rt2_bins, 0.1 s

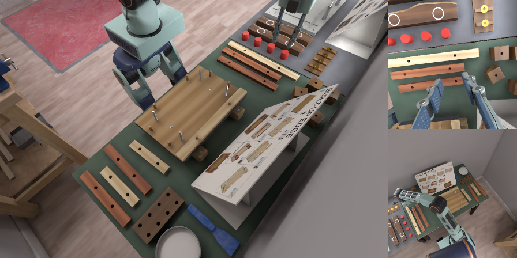R 524 244 180, 0 1 -100, 99 14 0, 44. Base. Camera 737 -449 706, -36 34 -87, 75 66 -5

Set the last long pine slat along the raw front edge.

0 128 128 128 128 128 128 173 128 131 128
